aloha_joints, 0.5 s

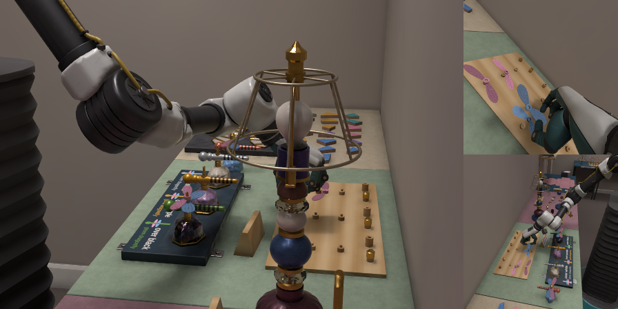R joints -8 40 88 5 -63 69, 373 -554 58, 0 1 -100, 52 -85 0, 8, tips 18 30 107, 18 62 108, 7 44 64, -10 42 57, -22 41 52. Torso joints 418. Base. Camera -776 -941 526, 86 40 -30, 42 -91 0
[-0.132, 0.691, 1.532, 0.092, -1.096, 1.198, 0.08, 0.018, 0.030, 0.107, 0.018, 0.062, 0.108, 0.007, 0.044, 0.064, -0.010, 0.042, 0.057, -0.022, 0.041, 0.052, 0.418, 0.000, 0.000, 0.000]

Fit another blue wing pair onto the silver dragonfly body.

[-0.009, 0.422, 1.738, -0.133, -1.401, 1.107, 0.00, 0.017, 0.034, 0.105, 0.019, 0.056, 0.106, 0.007, 0.044, 0.065, -0.010, 0.042, 0.058, -0.021, 0.041, 0.053, 0.418, 0.000, 0.000, 0.000]
